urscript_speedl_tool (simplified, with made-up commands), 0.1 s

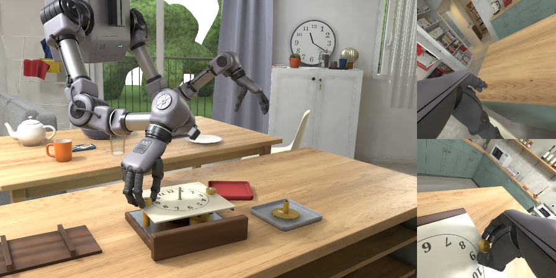R -135 359 899, 0 100 2, -58 1 -82, 28, tips 15 25 124, 22 68 125, 5 68 125, -11 40 66, -27 38 59. L 178 276 1680, 0 100 0, -95 0 30, 96, tips 15 12 123, 26 -105 124, 5 -106 125, -16 -106 122, -40 -102 103. Base. Camera 1301, 1 23 97, 100 -2 0

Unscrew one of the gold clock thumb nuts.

right: speedl(in_tool([-0.001, -0.001, -0.011, 0.00, -0.01, 0.50]), a=5)
right: rq_move(181)
right: set_thumb([0.000, 0.000, 0.000])
right: set_index([0.000, 0.000, 0.000])
right: set_middle([0.000, 0.000, 0.000])
right: set_ring([0.000, 0.000, 0.000])
right: set_little([0.000, 0.000, 0.000])
left: speedl(in_tool([0.000, 0.000, 0.000, 0.00, 0.00, 0.00]), a=5)
left: rq_move(0)
left: set_thumb([0.000, 0.000, 0.000])
left: set_index([0.000, 0.000, 0.000])
left: set_middle([0.000, 0.000, 0.000])
left: set_ring([0.000, 0.000, 0.000])
left: set_little([0.000, 0.000, 0.000])
set_base([0.000, 0.000, 0.00])
